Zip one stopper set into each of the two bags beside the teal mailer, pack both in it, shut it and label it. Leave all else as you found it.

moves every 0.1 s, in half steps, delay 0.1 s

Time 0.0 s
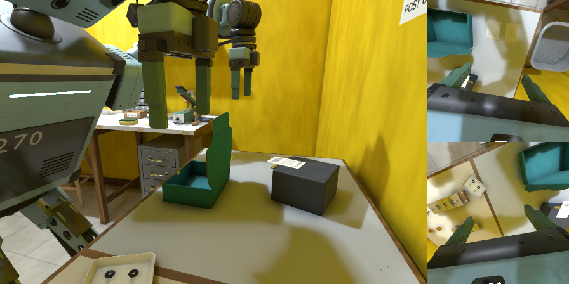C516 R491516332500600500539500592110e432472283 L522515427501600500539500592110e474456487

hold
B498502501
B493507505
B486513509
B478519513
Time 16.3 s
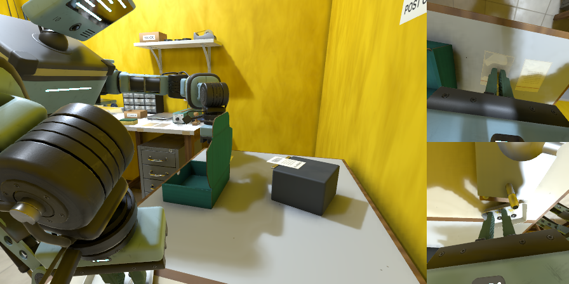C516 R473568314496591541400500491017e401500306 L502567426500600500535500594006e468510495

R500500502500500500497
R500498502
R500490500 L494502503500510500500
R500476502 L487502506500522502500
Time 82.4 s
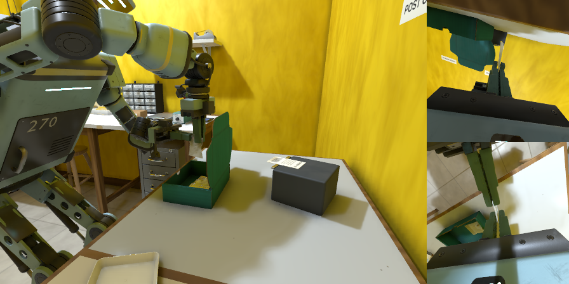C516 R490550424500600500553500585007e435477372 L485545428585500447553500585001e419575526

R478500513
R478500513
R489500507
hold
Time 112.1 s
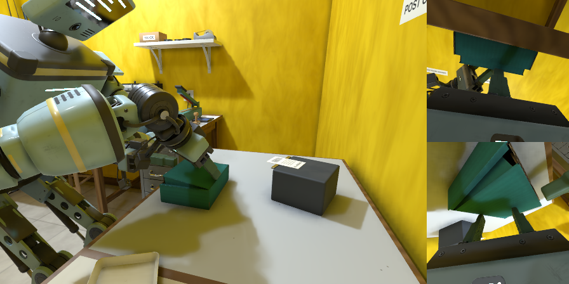C516 R497556382542575552433487573059e409529316 L477552392595505471529500596000e444561482

R498514500494500485500 L483482524e506496515
R498512500496500487500 L498480534e511496528
R498512502495500489500 L507480539e512496534
L509482537e512494532
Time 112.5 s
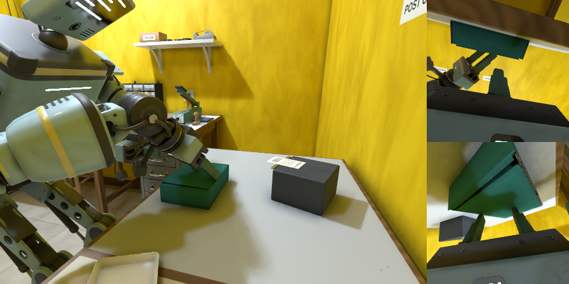C516 R497556382551571549432498573059e405531314 L475547399595505471529500596000e445560486

L507488527
R498508500500498500500 L503494510
hold
R498508500500500502500
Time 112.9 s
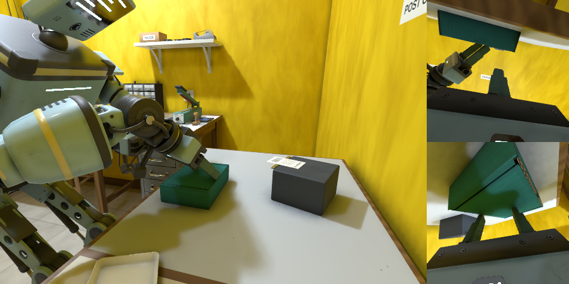C516 R496557382552570549431500573059e404532314 L475545403595505471530500596000e446560491

hold
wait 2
R500498500
R500486500498500502460 L504500501504502501530
R499470496498498504460 L516492500514506498500
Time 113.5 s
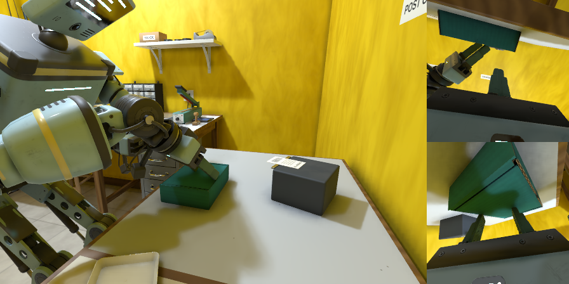C516 R496557382552570549432500573059e404532314 L475545403595505471529500596000e446560491

R494462487494494503460 L533482498525512493500
R487468472489488507460 L551472496540518489500
R483478462485484510469 L563466494550524484500e555422543
R479484457482482512500 L569464493557528483500e556408547
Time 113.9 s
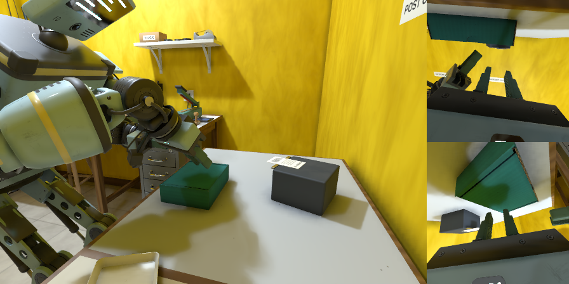C516 R495550379547574547428502570019e406527313 L482541403593507464537480591030e452553495

R478486455480480514500 L571468493558528485500e547406544
R478486453480480514500 L572480491558528485500e538410537
R478486453480480512500 L572494487559528483500e529416526
R476486453480480512500 L573512483559528483500e523422513
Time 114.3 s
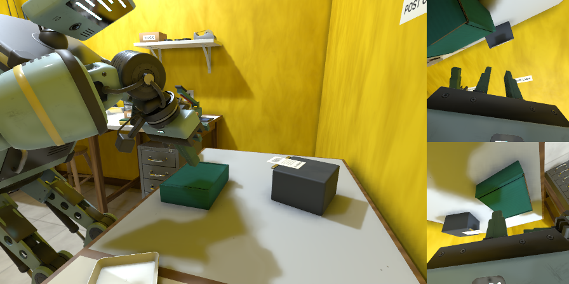C516 R490546369533584542419503558000e406520311 L498534400585515450548440564030e463533504

R476484453480480514500 L571520479557528483500e518424498
R478486451480480514500 L573526479559528483500
R478486453480480512500e504468499 L573528479558528485500
R478486453480480512500 L571526481556526485500
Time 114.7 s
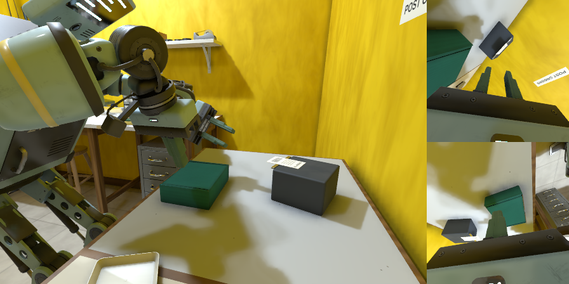C516 R485543358519593533410503544000e407515311 L514538396577529442547414520030e467516504

R479486455480482512500 L565522482552524484500
R484490466485486510500 L550518486542520489500
R491494479491490505500 L533512492527512493500
R495498489496496503500 L515506496513506496500
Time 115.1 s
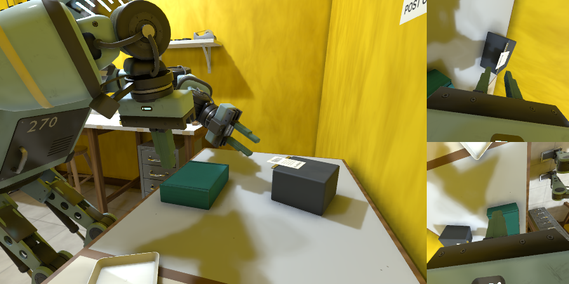C516 R480540349507597522405500531000e408509310 L528543392570543443538410478030e468503495

L502502498504502499500
hold
hold
L500500500
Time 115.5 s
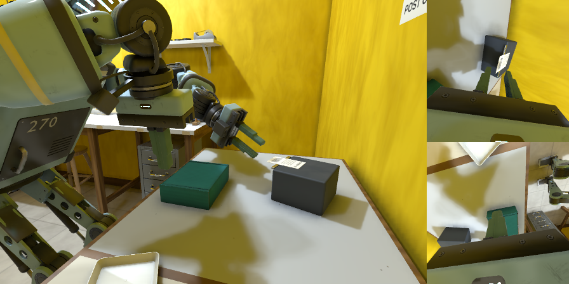C516 R480540348506598520404499529000e408509311 L530544391569545444535411472030e468501493

hold
hold
R500500502
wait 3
L511508493
L522514485
L529516475
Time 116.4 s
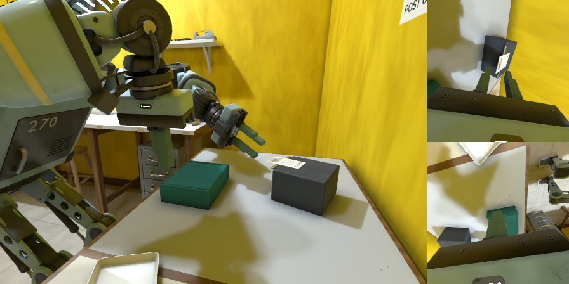C516 R480540348506598520404500529000e408509311 L531544391570545444535411472030e467501492

L530512474
L525506479
L516500488
L507500495
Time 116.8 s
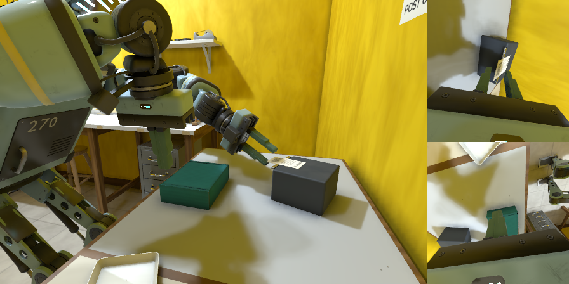C516 R480540348506598520404499529000e408509311 L538547386569545444536411472030e466504483

L502500498
hold
L500500500500500500495
hold
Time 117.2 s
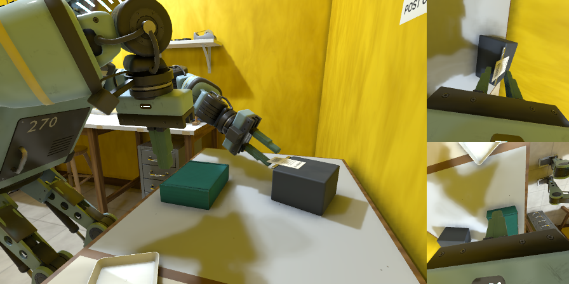C516 R480540348506598520404500529000e408509311 L538547385569545444536411472030e466504483

L500500500500500500495
hold
L500500500500500500495
hold
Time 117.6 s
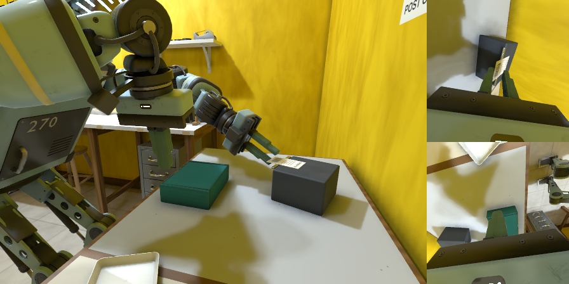C516 R480540348506598520404499529000e408509311 L538547385569545444536411472020e466504483

L500500500500500500495
hold
L500500500500500500497
hold
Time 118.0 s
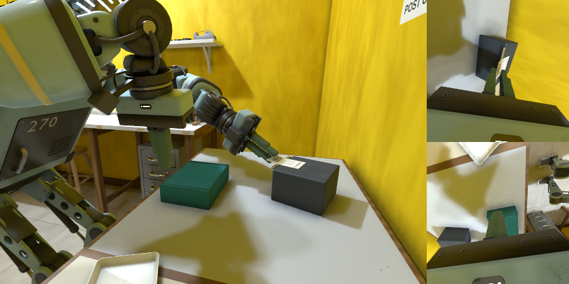C516 R480540348506598520404499529000e408509311 L538547385569545444536411472010e466504483

L500498502500500500497
L493494505
L484494514e504486519
L473478523e506476533
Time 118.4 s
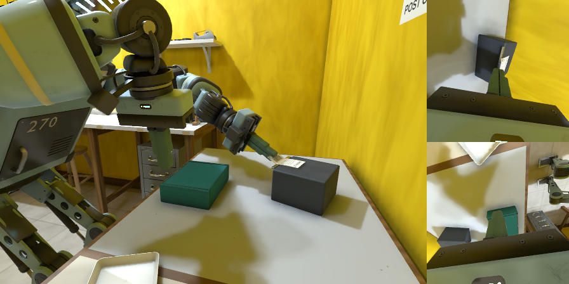C516 R480540348506598520404499529000e408509311 L538546385569545444535411472000e466504484

L462464529e504466549
L444462525500496500500
L432466516500490500500
L415482499500484498500
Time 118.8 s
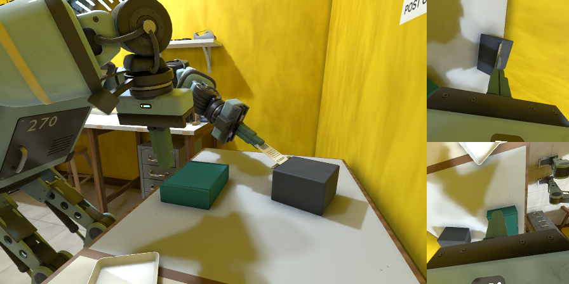C516 R480540348506598520404500529000e408508311 L529539391570545445536411472000e467497493

R502500500 L407492486499478496500e497494473
R505502509498500500500 L400504479498476498500
R510506519496500499500 L400508479498476498500
R523512545492500501500 L402522479499476496500
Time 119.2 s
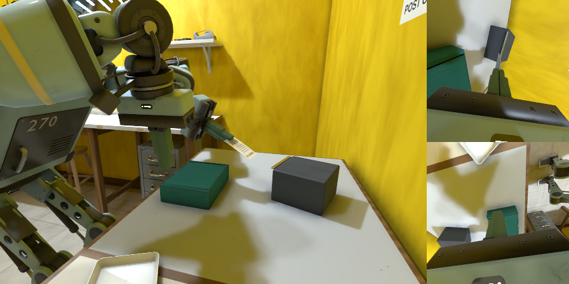C516 R480540349506598520404500529000e408509311 L509537389578543455538410479000e467496489

R536518567487502504500 L410536481499476496500e484524419
R546524582485502506500 L431548485500480498500
R547526587485502504500 L455548490500486500500
R545524588485500504500 L476540495
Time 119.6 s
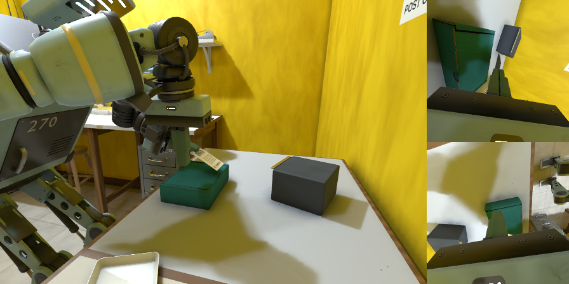C516 R487544362503599511405499530000e419509322 L490544386586541469538409486000e464501474

R542526582485500504500e552490583 L492528499
R531534558490502503500 L500516500500500500500
R518542535494502501500
R508544513
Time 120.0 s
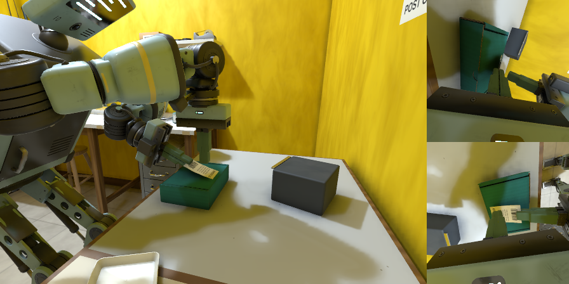C516 R496550379500600501405499531000e431508339 L487551385587541471539409488000e463506471

R503540504
R500528500
R500516500
R500510498
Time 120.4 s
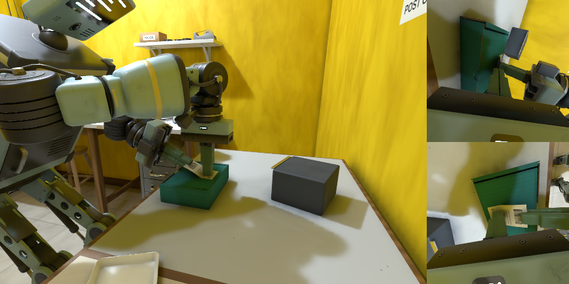C516 R497558381500600500405499531000e432512341 L487551385587541471539409488000e463506471

hold
hold
L498498502500500500512
hold
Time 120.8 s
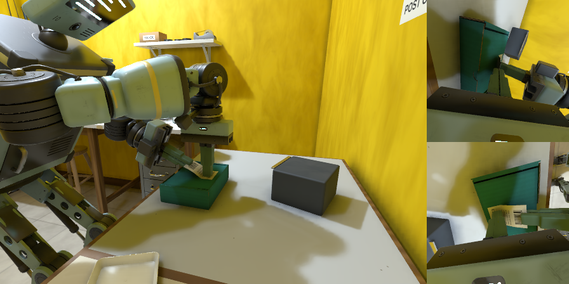C516 R497558381500600500405500531000e432512341 L487551385587541471539409488000e463506471

hold
hold
L498500500
L479490507
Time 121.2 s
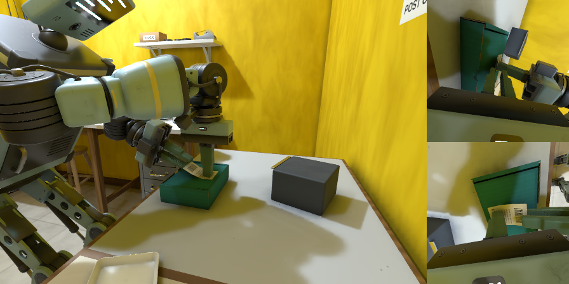C516 R497558381500600500405500531000e432512341 L487551385587541471539409488012e463506471

R500506498 L461480519
L475480555e513478540
R500504498 L501484589e519474571
R498498500 L523486604e520478595
